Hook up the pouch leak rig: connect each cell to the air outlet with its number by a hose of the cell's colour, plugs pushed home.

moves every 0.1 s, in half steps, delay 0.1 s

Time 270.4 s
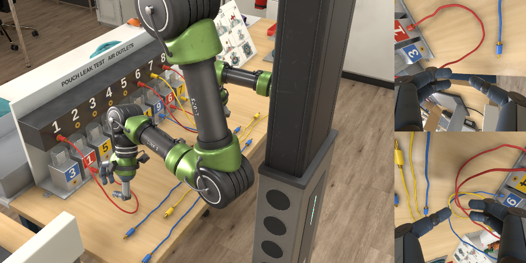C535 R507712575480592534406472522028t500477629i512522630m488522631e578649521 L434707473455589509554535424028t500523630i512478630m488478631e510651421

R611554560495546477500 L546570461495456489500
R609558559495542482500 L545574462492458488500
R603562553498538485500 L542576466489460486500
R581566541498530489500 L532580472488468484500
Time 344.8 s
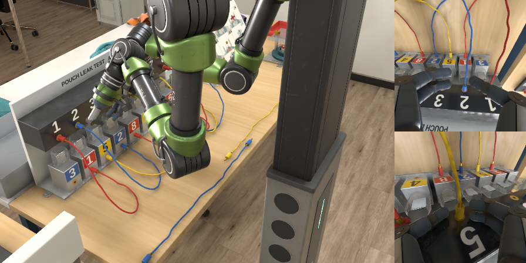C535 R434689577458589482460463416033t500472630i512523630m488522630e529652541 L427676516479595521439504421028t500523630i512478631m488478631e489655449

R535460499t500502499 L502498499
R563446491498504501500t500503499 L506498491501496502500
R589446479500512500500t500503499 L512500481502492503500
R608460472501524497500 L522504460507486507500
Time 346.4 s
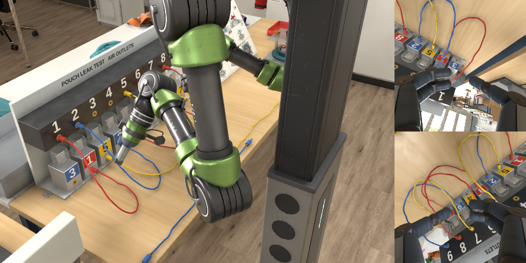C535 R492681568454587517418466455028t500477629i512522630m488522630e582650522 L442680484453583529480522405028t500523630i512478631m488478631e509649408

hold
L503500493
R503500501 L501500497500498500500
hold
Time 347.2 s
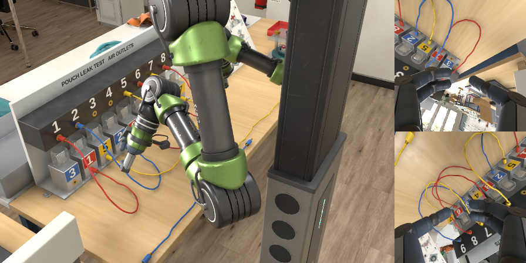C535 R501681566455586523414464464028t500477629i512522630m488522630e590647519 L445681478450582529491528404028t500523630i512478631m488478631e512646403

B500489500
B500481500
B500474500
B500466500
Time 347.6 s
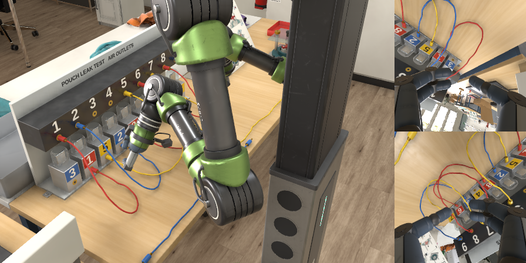C535 R502681569455586524414465464028t500477629i512522630m488522630e592647522 L446681480450582529491528404028t500523630i512478631m488478631e514647406

B500458500
B500452500
B500447500
B500443500
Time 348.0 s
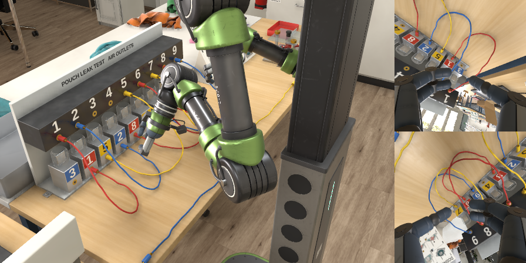C535 R512681583455586524414465464028t500477629i512522630m488522630e601647536 L455681495450582529491528404028t500523630i512478631m488478631e523647420

B500439500
B500435500
B500432500
B500431500
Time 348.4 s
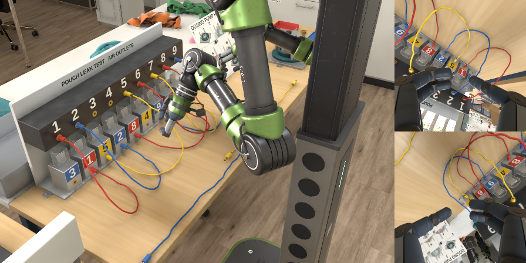C535 R527681608455586524414465464028t500477629i512522630m488522630e614647558 L471681519450582529491528404028t500523630i512478631m488478631e536647442

B500430500
B500430500
B500431500
B500434500
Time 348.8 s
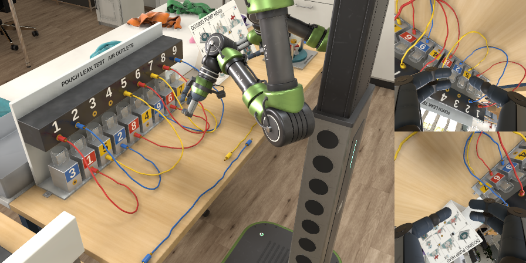C535 R543681633455586523414464464028t500477629i512522630m488522630e630647582 L487681544450582528491528404028t500523630i512478631m488478631e552647466

B500437500
B500441500
B500445500
B500451500
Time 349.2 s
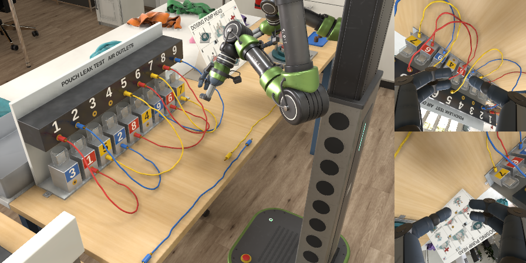C535 R557681655455586523414464464028t500477629i512522630m488522630e644647605 L501681566450582528491528404028t500523630i512478631m488478631e566647489

B500457500
B500464500
B500470500
B500478500
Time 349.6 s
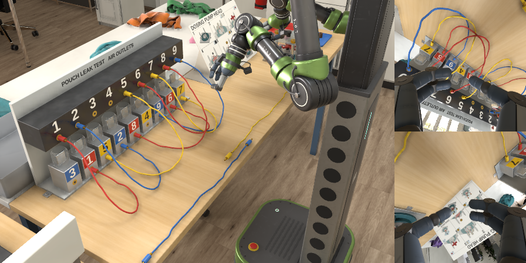C535 R567681670455586523414464464028t500477629i512522630m488522630e654647621 L510680581450582528491527404028t500523630i512478631m488478631e576647505

B500486500
hold
hold
hold
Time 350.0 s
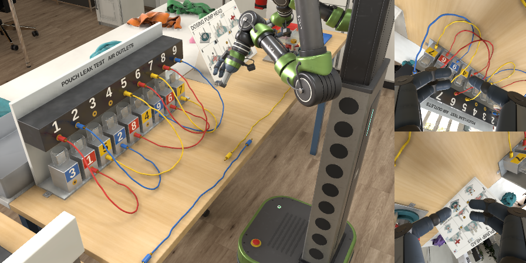C535 R569681674455586523414464464028t500477629i512522630m488522630e658647626 L513680585450582528491527404028t500523630i512478631m488478631e580646510

R509510499499508498500 L501512487502492499500 B500500500
R522524505498518497500 L508524483503484498500
R539540509498530497500 L513540473507472496500
R547552510498538497500 L515550464510462494500
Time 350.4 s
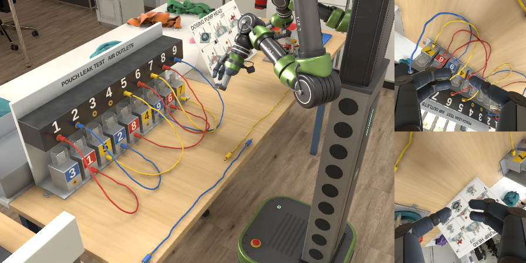C535 R570683673457587525412465468028t500477629i512522630m488522630e658647625 L513683583449582527495529404028t500523630i512478631m488478631e580646509

R553560509498544497500 L516558454511454491500
R555564508497546495500 L517566449510452489500
R559568507496548493500 L517570444506450487500
R560570509495548492500 L518572443505450485500
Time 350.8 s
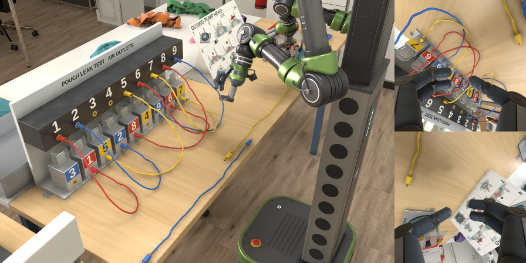C535 R578691675464588532407466487028t500477629i512522630m488522630e661645623 L515690577447582521516533407028t500523630i512478631m488478631e584644508

R564572511494546490500 L518574443502450485500
R562574512492546488500 L520572445499450484500
R564574511491546486500 L518572446498450482500
R562574512491546486500 L518572446498450482500
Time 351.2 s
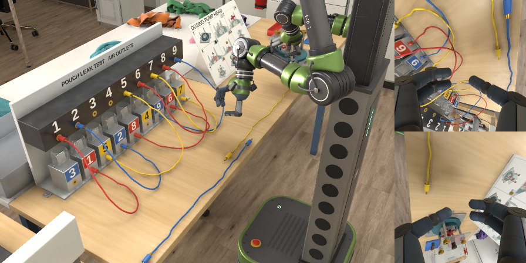C535 R587702677477590537405471511028t500477629i512522630m488522630e660645619 L518702568450586508542533415028t500523630i512478631m488478631e589644509

R564574511490544485500 L518576443497450481500
R564576511492544484500 L518578443495452482500
R564578511493542485500 L520580445494454480500
R560580512494540487500 L517580449492456479500
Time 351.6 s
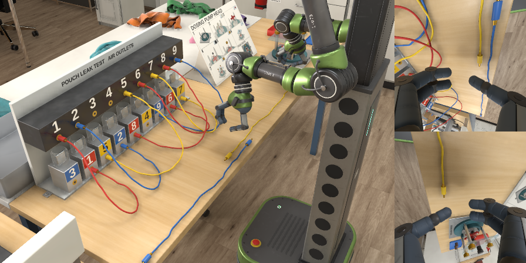C535 R598714679493593536409479535028t500477629i512522630m488522630e654646615 L521714559458591494566526430028t500523630i512478631m488478631e593645516

R549584509495530492500 L514582458491466482500
R534580505496520493500 L510580470493476485500
R518560503498512497500 L504560483495486492500
hold
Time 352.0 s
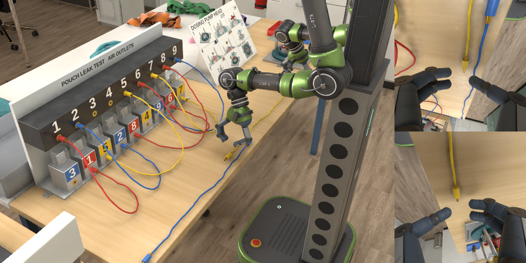C535 R606728680505594533416486553028t500477629i512522630m488522630e648648613 L523728551470594483582515444028t500523630i512478631m488478631e593647524

hold
hold
hold
hold
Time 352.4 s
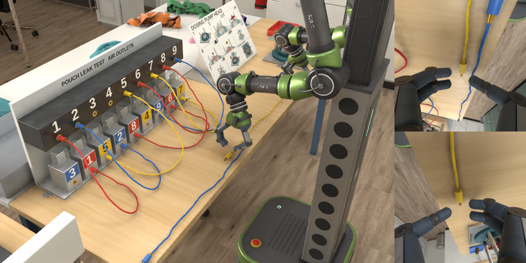C535 R607731680506594533417486554028t500477629i512522630m488522630e646648613 L523731551472594481583514446028t500523630i512478631m488478631e592648526

hold
hold
R499500503 L501500502
L499500503
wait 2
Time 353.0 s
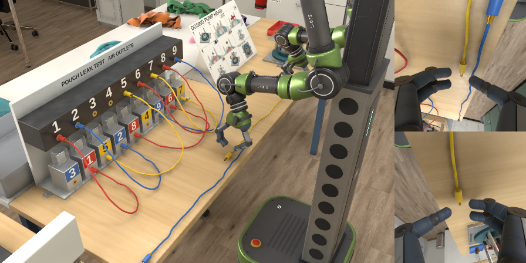C535 R607731681506594533417486554028t500477629i512522630m488522630e646648613 L523731551472594481583514446028t500523630i512478631m488478631e592648526

hold
R493516500500498500500 L496516500
R487532499 L492530503
R487542499500496500500 L492540503
R492542498 L494540502
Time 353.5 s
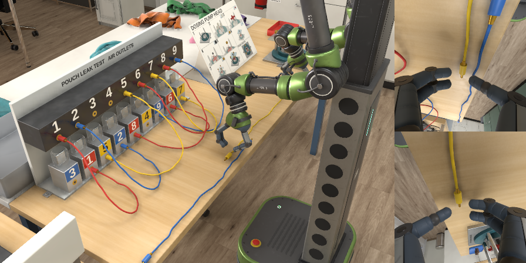C535 R606733681506594533417486554028t500477629i512522630m488522630e646649614 L523733551472594481583514446028t500523630i512478631m488478631e591649526

R499536498 L498536501502500499500
R500530500 L500528500
L502518499
R500510500
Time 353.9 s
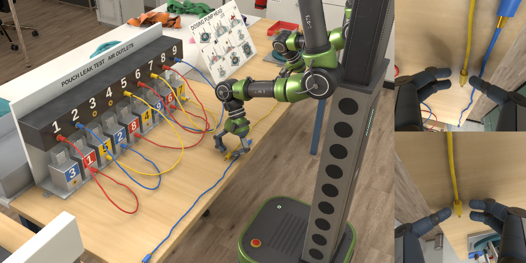C535 R605739681506594533416486553028t500477629i512522630m488522630e645650617 L522739552472594481583514446028t500523630i512478631m488478631e589650528

hold
Lt500501500
L500502500
Rt500499501
Rt500503501i500496500m500496500 Lt500496500i500504500m500504500
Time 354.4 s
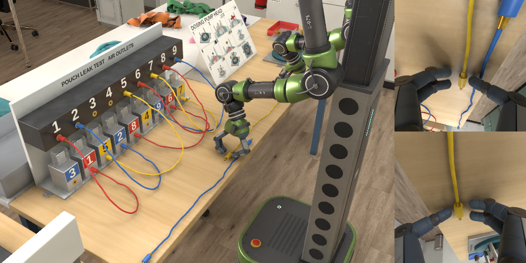C535 R605740681506594533416486553028t500478629i512522630m488522630e644650617 L522740551472594482583514446027t500522629i512478631m488478631e589650528

R499502498t500504501i500495500m500495500 L500502500i500505500m500505500
R499504498 L500504500t500496501i500505500m500505500
Rt500504500i500495500m500495500 L498506501t500496501i500505500m500505500
R500506500t500504500i500495500m500495500 Lt500496501i500505500m500505500
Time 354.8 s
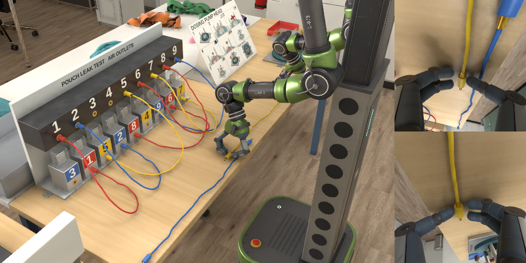C535 R605740680506594533416486553019t500482629i512518630m488518630e644650617 L522740551472594482583514446018t500518629i512482631m488483631e589650528

Rt500504500i500495500m500495500 Lt500496501i500505500m500505500
R498504501t500504501i500495500m500495500 Lt500496501i500505500m500505500
Rt500503501i500495500m500495500 Lt500499501i500505500m500501500
Rt500498501i500501500m500498500 Lt500502501i500505500
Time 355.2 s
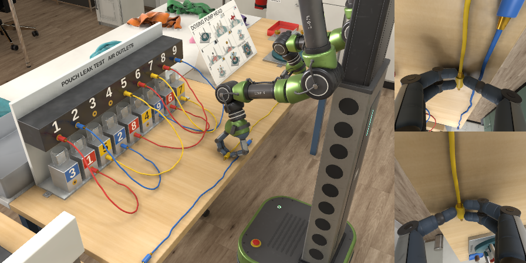C535 R605740680505594533416486553010t500486629i512513631m488513631e644650617 L522740551472594482583514446008t500513629i512488631m488487631e589650528

Rt500508495i500493496m500493496 Lt500496497i500503498m500505497
Rt500518486i500485490m500486490 Lt500485489i500510493m500513492
Rt500524479i500480486m500480486 Lt500477481i500517488m500519488
Rt500521483i500481488 Lt500477480i500519487m500521486
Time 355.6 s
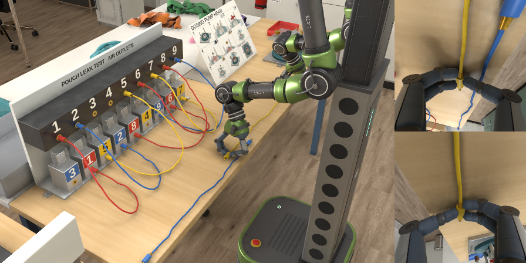C535 R605740680505594533416486553005t500489626i512512629m488512630e644650617 L522740552472594482583514446005t500511626i512489630m488488630e589650528

Ri500480488 Lt500479484
Rm500479486 Lt500480485
Rt500520484
hold
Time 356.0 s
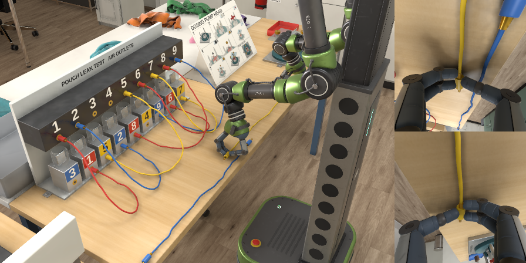C535 R605740680505594533416486553005t500490625i512512630m488512631e644650617 L522740552472594482583514446004t500509625i512489630m488487631e589650528

hold
hold
hold
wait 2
R500476500 L502476499
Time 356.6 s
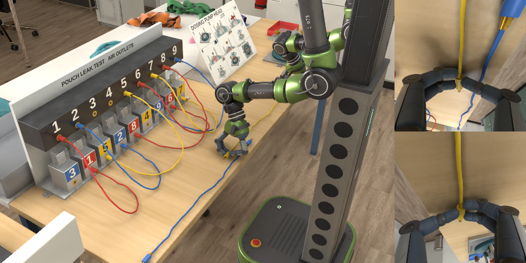C535 R605740680505594533416486553005t500490625i512512630m488512631e644650617 L522740552472594482583514446004t500509625i512489630m488487631e589650529

R500446500500498500500 L502448499
R500412500500494500500t500519486i500481488m500480487 L502412499502508503500t500481486m500521486
R501388497500486500500t500517489i500484490m500483489 L504388502506516506500t500484489i500516489m500519488
R500374496503476501500t500515490i500485491m500484490 L508374505509526511500t500486492i500514491m500516490
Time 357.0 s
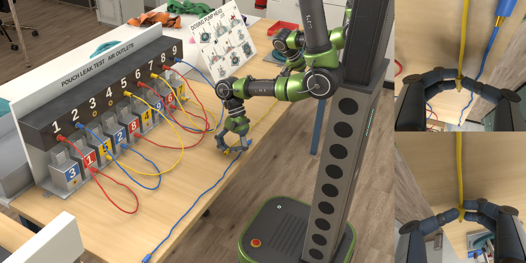C535 R605734681505594533416486552005t500490625i512512630m488512631e646649615 L522734552472594482583514446004t500509625i512489630m488487631e591649527

R498370494504466502500t500518488i500483489m500482488 L510370512513534513500t500484489i500516489m500518488
R495378492507458503500t500520485i500481487m500480486 L513378520514542515500t500482487i500518488m500520487
R490390492508454505500t500521484i500480487m500479486 L514390529514546515500t500480484i500520486m500522485
R485404491508452505500 L515404538513548513500
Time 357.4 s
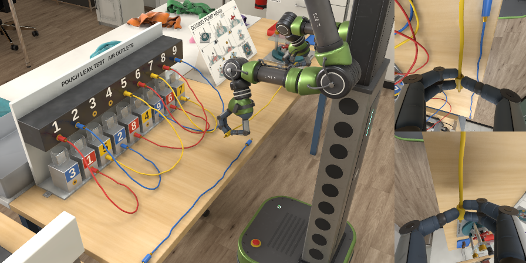C535 R605715680499594535409485538005t500490625i512512630m488512631e653645611 L523715553465593493572523434004t500509625i512489630m488487631e599644519

R480414491507452503500m500479485 L513414544512548511500
R477420493507452500500 L514420548512548511500t500481486i500519487m500521486
R476424492506452498500 L512424549512548511500t500484489i500516489m500519488
R474424493506454498500 L513426551512548511500t500486491i500514491m500516490
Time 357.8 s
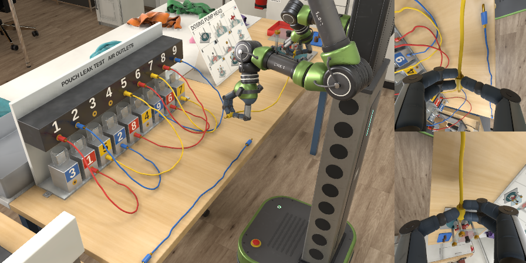C535 R602701678488592536403482513005t500490625i512512630m488512631e661642610 L525701560459591509551532420004t500509625i512489630m488487631e599639508

R474426493506454498500 L513428551512548511500
R469434496505454497500 L510434557511548510500
R461444499504454495500 L507444567509548511500
R449458502501454494500 L499458581508550509500
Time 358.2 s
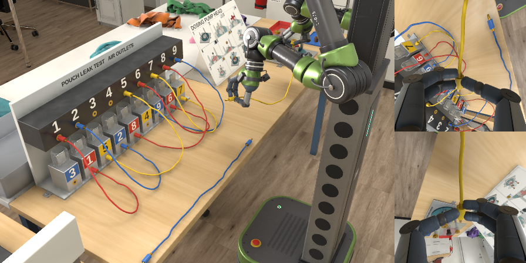C535 R598689677480591535402483488005t500490625i512512630m488512631e667640614 L527689568458587526527539412004t500509625i512489631m488487631e594636498

R436472507499454491500 L493472594504550507500
R427480511498454489500 L487480606502550506500
R421486514497454488500 L484486610500550504500
R419486514495454489500 L483486615499550503500
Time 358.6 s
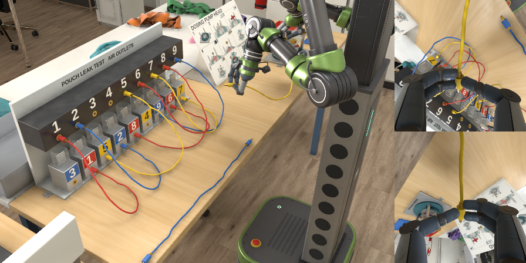C535 R589683678475592530408487464005t500490625i512512630m488512631e663643620 L527684582463584539502543410004t500509625i512489631m488487631e584640500

R418486512495454489500 L483486615497550502500
R419486511496452490500 L484486617497550502500
R420486513498452494500 L485486614496548500500
R422486512500450496500 L485486611496546500500
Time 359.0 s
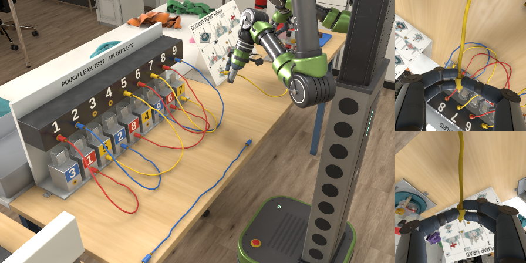C535 R576681679475594521419491442005t500490625i512512630m488512631e653649626 L525682600473584547477541412004t500509625i512489631m488487631e576648513

R425486512499450498500 L486484608496544498500
R427486511500450500500 L487486606495544496500
R428488510500452500500 L486486601495542496500
R437490509502458499500 L489488590495536496500
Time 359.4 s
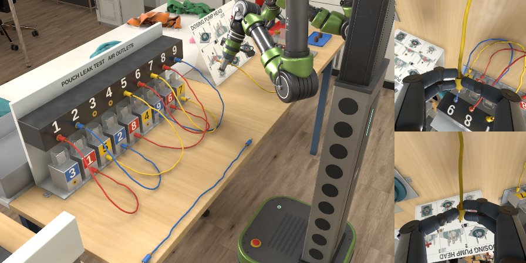C535 R564679681472595513437492423005t500490625i512512630m488512631e644652630 L522680617486586549456539419004t500509625i512489631m488487631e569654529

R448490507502464499500 L491488575496530498500
R466492503 L493492549498520497500
R482494502500488500500
R494496499
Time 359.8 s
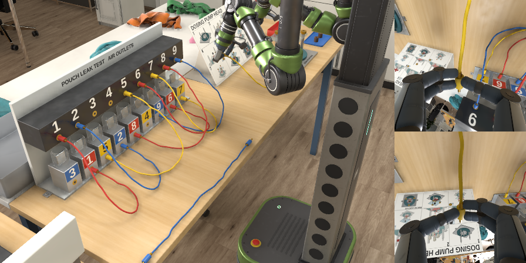C535 R555678682471595508453493412005t500490625i512512630m488512631e638654632 L521678629496587549444538426004t500509625i512489631m488487631e564655542

hold
hold
hold
hold
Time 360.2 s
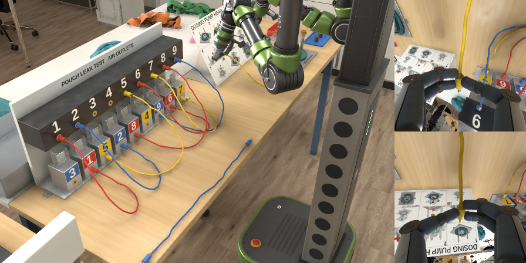C535 R554678683471595507456493411005t500490625i512512630m488512631e637654633 L521678631498587549442539428004t500509625i512489631m488487631e563655543

hold
hold
R502500496 L502498496
hold
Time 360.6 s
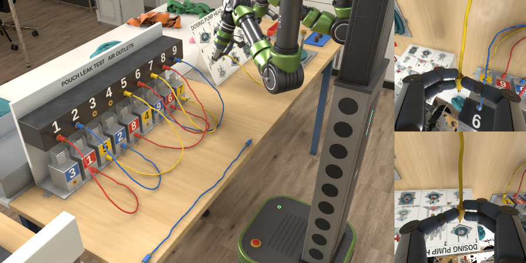C535 R554678683471595507456493411005t500490625i512512630m488512631e637654633 L520678632498587549442539428004t500509625i512489631m488487631e563655544

hold
R503498498
hold
hold
B500501500
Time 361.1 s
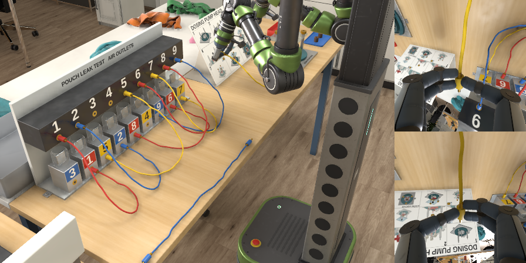C535 R554678682471595507456493411005t500490625i512512630m488512631e637654633 L521678631498587549442539428004t500509625i512489631m488487631e563655543

B500507500
B500515500
L501500494 B500524500
B500532500
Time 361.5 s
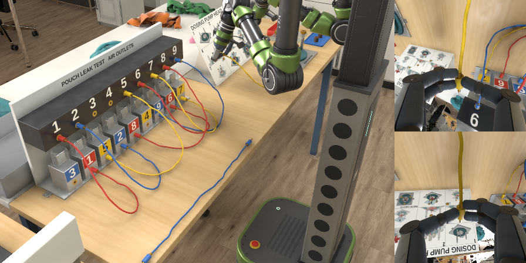C535 R552678680470595507455493411005t500490625i512512630m488512631e636654630 L519678629498587548442538428004t500509625i512489631m488487631e562655541

B500540500
B500546500
B500552500
B500557500
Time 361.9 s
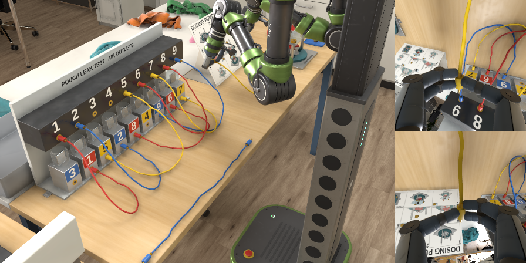C535 R542678665471595507456493411005t500490625i512512630m488512631e627654617 L509678613498587549442539428004t500509625i512489631m488487631e553655527

B500562500
B500565500
B500568500
B500570500
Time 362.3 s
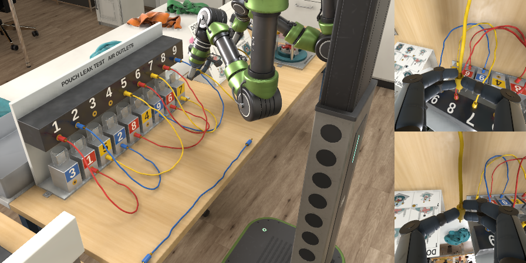C535 R529678643471595507455493411005t500490625i512512630m488512631e614654596 L496678592498587549442539428004t500509625i512489631m488487631e540655506

B500571500
L501498497 B500570500
B500568500
B500566500
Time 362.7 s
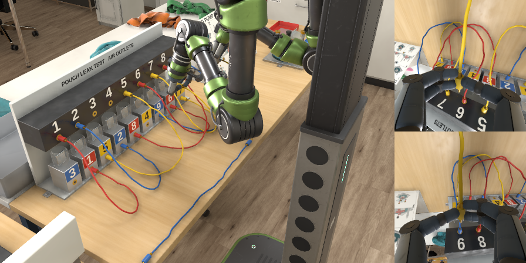C535 R513678617471595507455493411005t500490625i512512630m488512631e598654571 L480678566498587549442539428004t500509625i512489631m488487631e524655481

B500563500
B500559500
B500553500
B500547500
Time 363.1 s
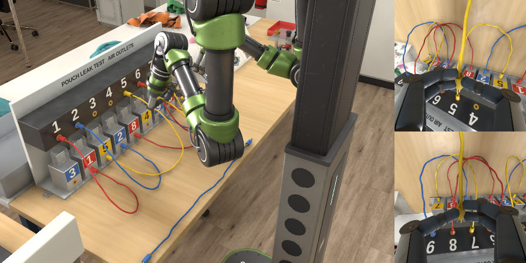C535 R499678596471595507455493411005t500490625i512512630m488512631e584654548 L466678544498587549442539428004t500509625i512489631m488487631e510655459

B500541500
B500534500
B500526500
B500518500
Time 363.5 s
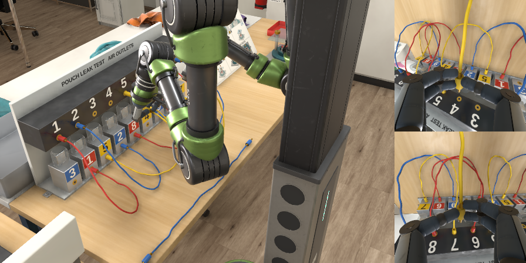C535 R490678582471595507455493411005t500490625i512512630m488512631e574654533 L457678530498587549442539428004t500509625i512489631m488487631e500655444

B500510500
hold
hold
hold
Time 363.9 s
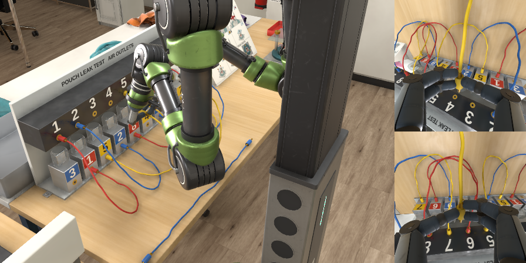C535 R488678578471595507455493411005t500490625i512512630m488512631e572654529 L455678527498587549442539428004t500509625i512489631m488487631e497655440

hold
hold
hold
hold
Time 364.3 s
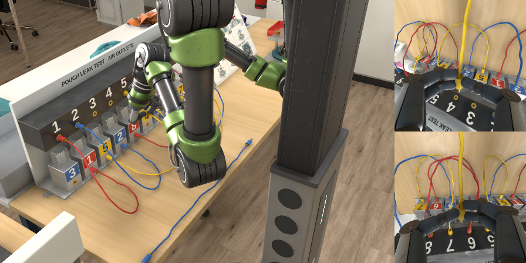C535 R488678579471595507456493411005t500490625i512512630m488512631e572654529 L455678528498587549442539428004t500509625i512489631m488487631e498655440

hold
hold
hold
R480500510500502500500 L485498507499500498500
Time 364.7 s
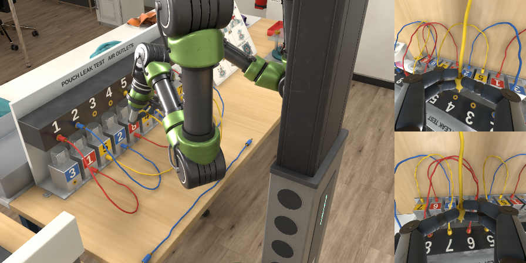C535 R488678579471595507456493411005t500490625i512512630m488512631e572654529 L455678528498587549442539428004t500509625i512489631m488487631e497655440

R456502523499504498500 L468498513498500497500
R426510540498506497500 L446498527495500496500
R410524548498508497500 L434500537495500496500
R417556545 L434506549492498495500
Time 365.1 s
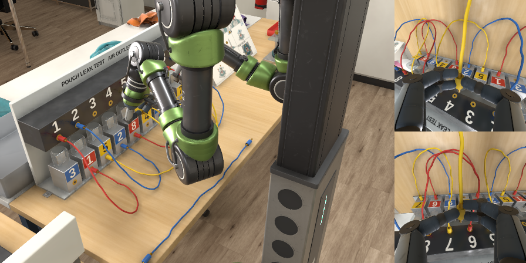C535 R481679583472596507454493412005t500490625i512512630m488512631e565655532 L450678530499588548443539428004t500509625i512489631m488487631e496655444

R435590536 L444512554494498494500
R459618526500502500500 L457518558495498496500
R475630516 L467520556
R479636508 L472522556
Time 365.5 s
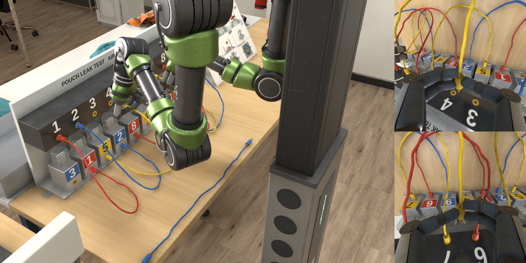C535 R471693589473596507452493413005t500490625i512512630m488512631e555655536 L441680539502590545444538426004t500509625i512489631m488487631e490654455

R475638502497500502500 L472526556
R464636492493500504500 L474534557
R456632483492500505500 L476538556
R456620478493500507500 L481536548500500500500
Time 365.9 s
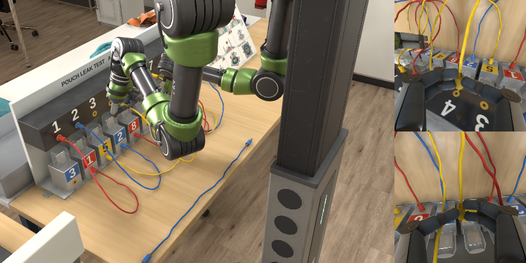C535 R466714589472596505452491413005t500490625i512512630m488512631e553655537 L437685548502590544445538426004t500509625i512489631m488487631e485652463

R461604475494500506500 L483530537
R468582480 L487520525t500485490i500515490m500517489
R478562483497500502500 L491512515t500486491i500514491m500516490
R486538490
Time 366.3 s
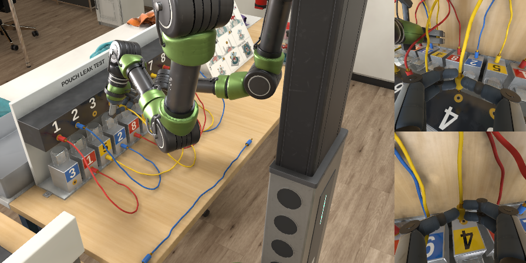C535 R460730586470595502452487413005t500490625i512512630m488512631e547655539 L434690554502590544445538426004t500509625i512489630m488487631e483651468

hold
L500500500
hold
hold
